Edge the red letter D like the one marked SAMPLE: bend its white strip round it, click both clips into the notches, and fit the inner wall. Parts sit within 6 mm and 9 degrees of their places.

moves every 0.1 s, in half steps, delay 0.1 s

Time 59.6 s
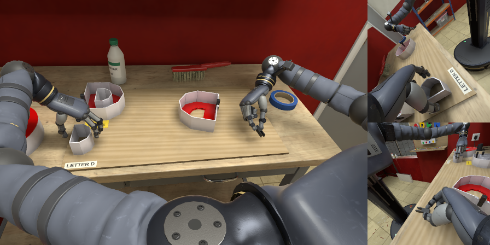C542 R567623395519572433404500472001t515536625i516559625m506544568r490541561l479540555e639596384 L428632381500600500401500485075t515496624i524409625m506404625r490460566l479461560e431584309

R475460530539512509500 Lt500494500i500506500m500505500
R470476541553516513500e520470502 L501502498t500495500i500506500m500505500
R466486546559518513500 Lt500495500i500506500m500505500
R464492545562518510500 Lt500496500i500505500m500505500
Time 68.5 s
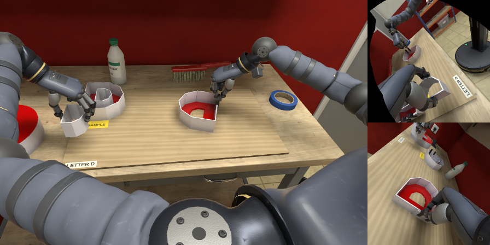C542 R538623426499600502402498517000t513541624i517551625m506544566r490542558l478541554e631591388 L429612380500600500401500485049t515485624i524422625m506421625r490457556l478459551e430577310

R501518503l500501498 L518504516501482498500
R501502503m500501498r500501498l500501498 L534504524499468497500e490502473
R501484503 L549502529499456497500
R506472500t503503498i501495498m500500502r500500502l501499501 L558498529499448497500
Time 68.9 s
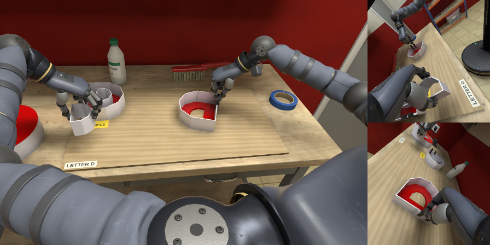C542 R538622426500600501401500517000t513541624i517550625m506544564r490543556l478542551e631590388 L435613385501600499407501464049t515485624i524422625m506421625r490457556l478459551e428578305

R518466495t502488501i499513501m500500506r500497504l501498505 L565496528501444496500
R547474492t501477500i498525500m500500506r500498508l500499505 L565498528501444496500
R574480493500502500500t501478500i499525500m500500505l500499503 L565500528501444498500
R600488491t500486500i499515500m500501503r500500504l500500502e587490472 L566502530501444498500
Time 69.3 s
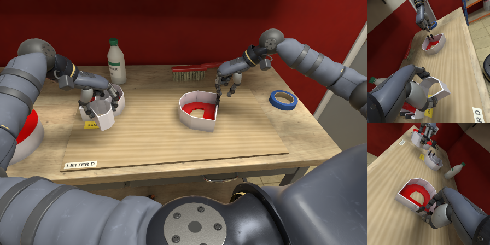C542 R547616425500600501402500517021t515522624i515571625m506544570r490540563l478540556e638588387 L449613391503600499429502429049t515485624i524422625m506421625r490457556l478459551e427579299

R616492487500504500500m500500502r500500502l500500502e599488461 L566500530501442496500
R621494485m500499503r500500502e600490451 L564498529501442496500e499488502
R619494484498504499500l500500502e594490445 L565498528501444496500
R618494486498504499500l501500501e590486439 L564500529503444497500
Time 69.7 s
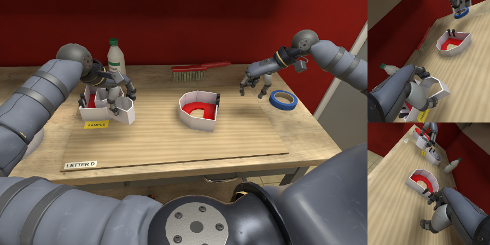C542 R572614422500600501402500520029t515516625i515577626m506543573r490540566l478540558e659585376 L463613397504600501464503407049t515485624i524422625m506421625r490457556l478459551e427577299

R614496487m500500501e581478438 L564502529503444497500
R597496488498502499500l501499501e564480445 L564500529503444497500
R575496491 L564500529501442498500
R542498495 L563500531501442498500
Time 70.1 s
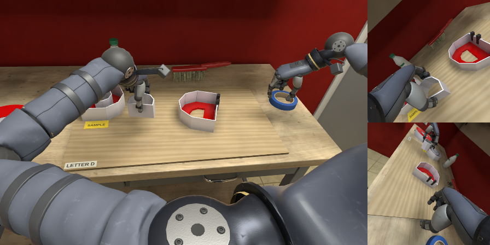C542 R593613419500600501402500522029t515516625i515577626m506543574r490540566l479539560e674582365 L477613403505600505505505400049t515485624i524422625m506421625r490457556l478459551e430577310

R517500499 L561500531503442499500
L561500531504442499500
R499500502500502500500 L564498529504442499500
L566500530503444499500
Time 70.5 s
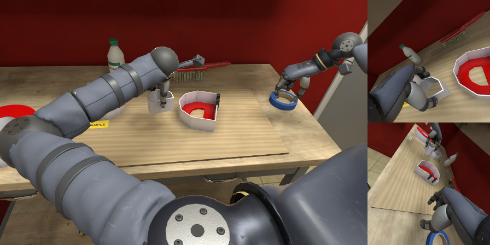C542 R595613419500600500403500522029t515516625i515577626m506543574r490540566l479539560e675581363 L490613410502600509546507411049t515485624i524422625m506421625r490457556l478459551e441578328

L566502530503444499500e581496586
L564502529503444499500
L564498529502442501500t503476495i498513498m500511498
L564500529502442501500e609486572
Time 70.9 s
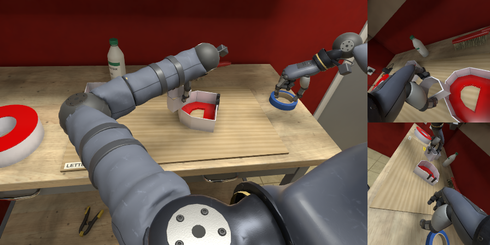C542 R595613419500600501403500523029t515516625i515577626m506543574r490540566l479539560e675581363 L503613416499599511578508438049t515485624i524422625m506421625r490457556l478459551e461578345

L567500528504444501500e608464561
L562502529504448501500e610456551
L556502527502452501500e609460540
L541504518502462501500e586472526
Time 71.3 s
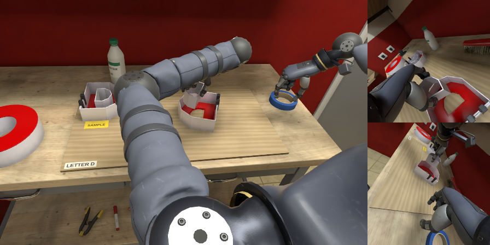C542 R595613419500600501403500523029t515516625i515577626m506543574r490540566l479539560e675581363 L517613422494599511596509473049t516485624i524422625m506421625r490457556l478459551e484570356

Re500496500 L526504511502476501500e559480513
L511504506502488501500e530488506
hold
hold
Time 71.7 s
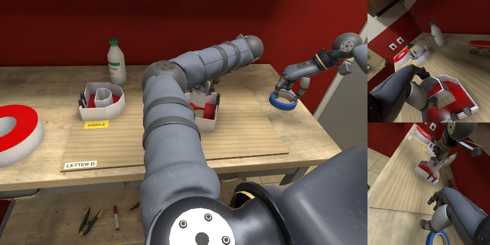C542 R595613419500600500403500523029t515516625i515577626m506543574r490540566l479539560e675581363 L520614424491599511598510484049t516485624i524422625m506421625r490457556l478459551e492567358

L500500500
Lt501476495
hold
L500502500
L500512500
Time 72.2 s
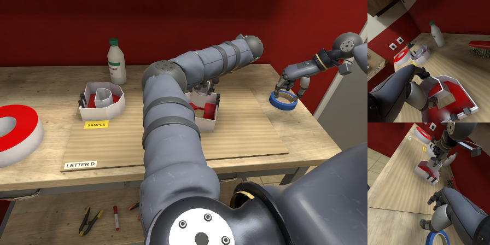C542 R595613419500600501403500523029t515516625i515577626m506543574r490540566l479539560e675581363 L520614424492599511598510484049t515485624i524422625m506421625r490457556l478459551e492567358

L501524498
L501540498498500499500
L501550498
L503552499501502498500
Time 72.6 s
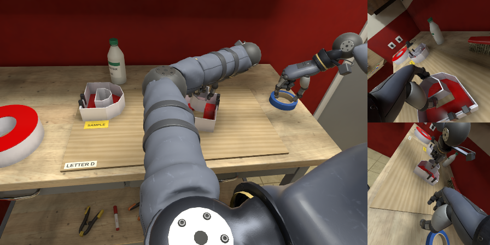C542 R595613419500600500403500523029t515516625i515577626m506543574r490540566l479539560e675581363 L521622424492599511598510484049t515485624i524422625m506421625r490457556l478459551e493572358

L503548499
L501536498
L500524500
L500512500
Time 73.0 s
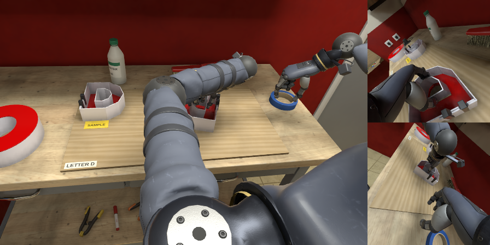C542 R595613419500600500403500523029t515516625i515577626m506543574r490540566l479539560e675581363 L521630424493599511598509483049t515485624i524422625m506421625r490457556l478459551e493577358

L499506497
L499502496
L498500493
L500500494t500477495
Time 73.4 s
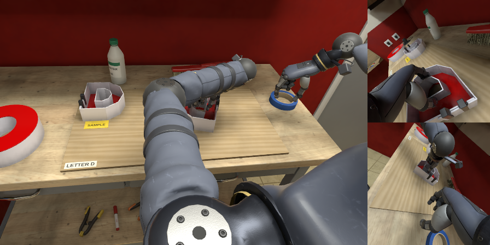C542 R595613419500600500403500523029t515516625i515577626m506543574r490540566l479539560e675581363 L521631423493599511598509483049t515485624i524422625m506421625r490457556l478459551e492577357

L503500497
L504500499498500499500
L504500499
L502500501496500499500
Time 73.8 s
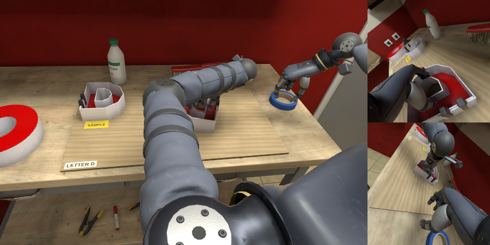C542 R595613419500600500403500523029t515516625i515577626m506543574r490540566l479539560e675581363 L521631423493599510598509483049t514485624i524422625m506421625r490457556l478459551e493577357

L499502502493500496500
L497504503492500493500
L497506503492500493500
L497506503492500493500
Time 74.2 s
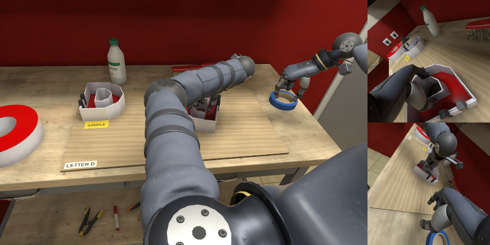C542 R595613419500600500403500523029t515516625i515577626m506543574r490540566l479539560e675581363 L521632423497600505598504483049t514485624i524422625m506421625r490457556l478459551e493578358

L499506504493500496500t503477496
L499508504493500496500
L497510503495500496500
L497508501e498496499
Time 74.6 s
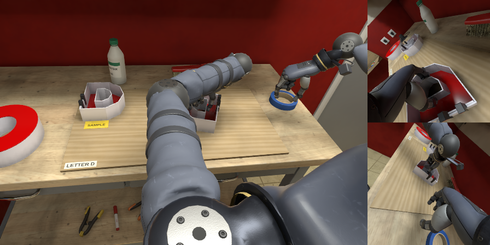C542 R595613419500600501403500523029t515516625i515577626m506543574r490540566l479539560e675581363 L521633424500600500599500483049t515485624i524422625m506421625r490457556l478459551e494578358

L498506499498500499500
hold
hold
hold
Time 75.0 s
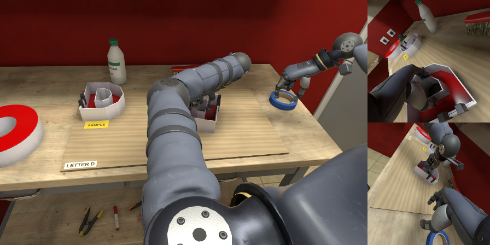C542 R595613419500600501403500523029t515516625i515577626m506543574r490540566l479539560e675581363 L521633424500600499599500483049t515486624i524422625m506421625r490457556l478459551e495577358

Lt501488498i499506499m500505499
Lt501500500i500501500m500501500
Lt500501500i500499500m500499500
Lt500502500i500497500m500497500
R500500500 Lt500503500i500496500m500496500
Lt500508500i500492500m500492500r500501502l500501502
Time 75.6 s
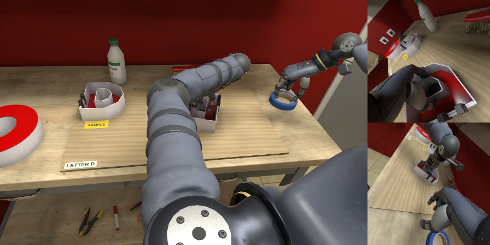C542 R595613419500600500403500523029t515516625i515577626m506543574r490540566l479539560e675581363 L521633424500600499599499483055t515489624i524419625m506418625r490457556l478459551e495577358

Lt500511500i500489500m500490500r500500504l500501504
Lr500501503l500501503
Lt500504500r500503504l501501505
Lr500502504
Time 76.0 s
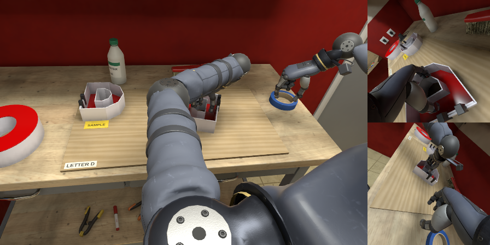C542 R595613419500600501403500523029t515516625i515577626m506543574r490540566l479539560e675581363 L521633424500600499599500483075t515499624i524408625m506408625r490458560l478460555e495577358

Lr500502504l501501504
Lr500500502l500500502
Lr500500502l500500501
L500498500
L500492500r500500502
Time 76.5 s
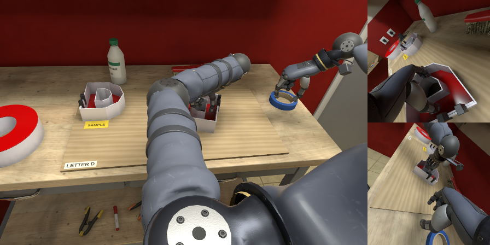C542 R595613419500600500403500523029t515516625i515577626m506543574r490540566l479539560e675581363 L521633424500600499599500483076t515499624i524408625m506408625r490460565l479461559e495577358

L500480500
L498464499500502500500
L497446495
L494438481500510500500e464464494
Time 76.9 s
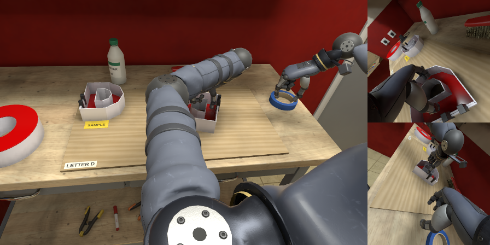C542 R595613419500600500403500523029t515516625i515577626m506543574r490540566l479539560e675581363 L521626423500600499598500482076t515499624i524408625m506408625r490460566l479461559e493574358

Re503496499 L488436458500524500500e431442486
L479444434500538500500e408418474
L472454413500548500500e394410457
L470460406498550499500e394428446
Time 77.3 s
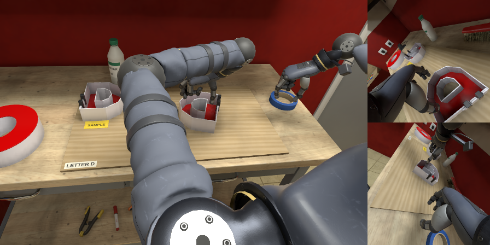C542 R595613419500600500403500523029t515516625i515577626m506543574r490540566l479539560e675580363 L517614411500600501591500458076t515499624i524408625m506408625r490460566l479461559e475558352

L472468413498546499500e408458447
L480476432498536499500
L490486461498522499500
L497494484498510499500
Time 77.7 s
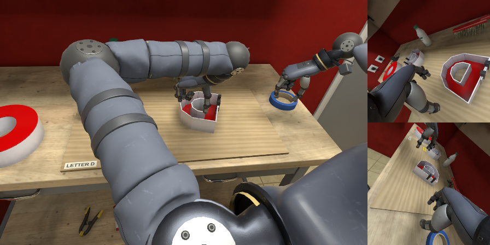C542 R595613419500600501403500523029t515516625i515577626m506543574r490540566l479539560e675580363 L512609396500600500576500436076t515499624i524408625m506408625r490460566l479461559e460552343

hold
L500500500500502500500
hold
hold
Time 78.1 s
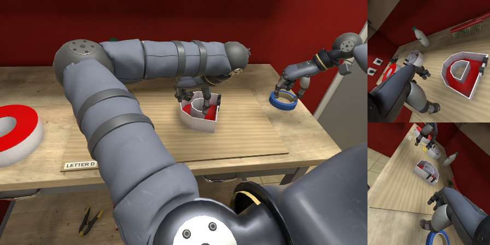C542 R595613419500600500403500523029t515516625i515577626m506543574r490540566l479539560e675580363 L512608396500600500575500434076t515499624i524408625m506408625r490460566l479461559e459552343

hold
hold
hold
hold
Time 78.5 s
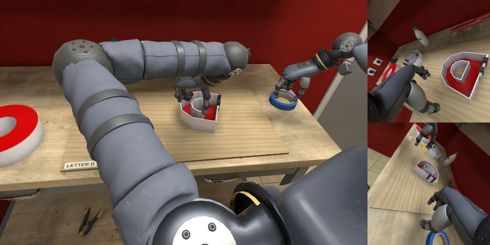C542 R595613419500600500403500523029t515516625i515577626m506543574r490540566l479539560e675580363 L512608396500600500575500434076t515499624i524408625m506408625r490460566l479461559e459552343

hold
hold
hold
hold
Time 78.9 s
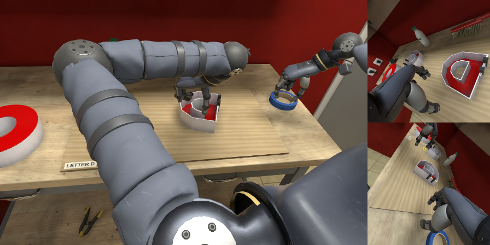C542 R595613419500600500403500523029t515516625i515577626m506543574r490540566l479539560e675580363 L512608396500600500575500434076t515499624i524408625m506408625r490460566l479461559e459552343

done
